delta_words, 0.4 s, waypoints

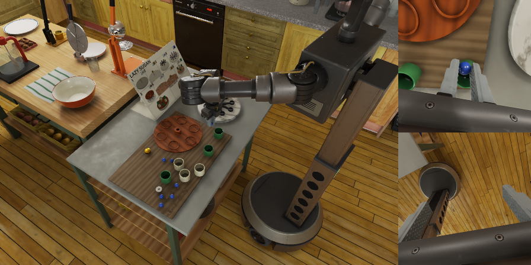R 634 638 1441, 0 100 0, 68 0 73, 110. L 63 1046 1002, 0 100 -1, 67 0 74, 18. Base. Camera 1138, 0 75 67, 100 0 0

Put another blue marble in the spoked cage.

R away 1 tipaway 0 L right 1 down 2 away 160 tipaway 0 close 2 B500500500
